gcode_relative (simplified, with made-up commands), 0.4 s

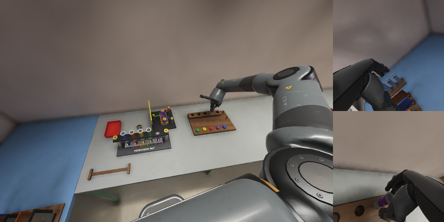R 590 -541 102, -3 -7 -100, 59 -80 4, 43, tips 17 17 124, 26 76 124, 6 77 124, -13 41 66. L 346 602 356, 0 1 -100, -23 -97 -1, 96, tips 17 13 122, 29 -106 123, 6 -107 125, -18 -107 121. Base. Head -17 48. Camera 125 -23 722, 64 -20 -74, -30 -95 0

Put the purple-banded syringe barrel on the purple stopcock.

T1 G91 G1 X0.0 Y0.0 Z0.0 A0.0 B0.0 C0.0 S29.7
T1 M100 (thumb) 0.0 5.6 0.0
T1 M100 (index) -0.4 -5.6 0.0
T1 M100 (middle) 0.0 -7.1 0.0
